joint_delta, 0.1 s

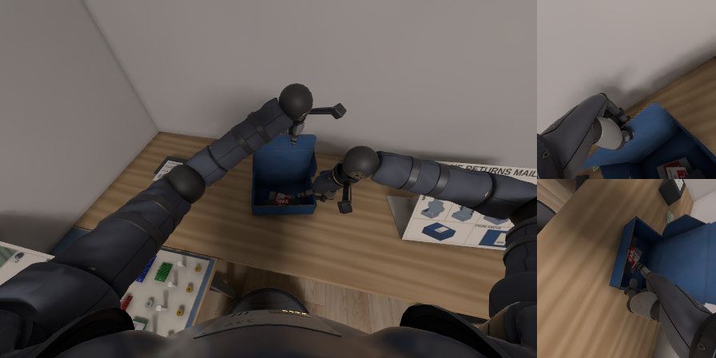R joints 68 56 -83 123 61 -76 -1, 435 -211 151, 4 -47 -88, 42 81 -42, 0, tips 30 83 86, 27 147 93, 5 40 64, -9 38 59, -21 38 55. L joints 64 -3 -56 83 21 -96 52, 598 -90 270, 4 0 -100, -99 12 -4, 0, tips 15 -38 124, 21 -51 126, 4 -51 125, -12 -47 122, -27 -49 109. Torso joints 759. Base. Head -1 52. Camera 125 -1 663, 61 -1 -79, -1 -100 0

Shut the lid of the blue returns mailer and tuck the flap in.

R513383480435440435543500t500500500i500500500m500500500r500500500l500500500 L500500501501500499500500t500482493i499513495m500502499r501504498l500500500 B500500500
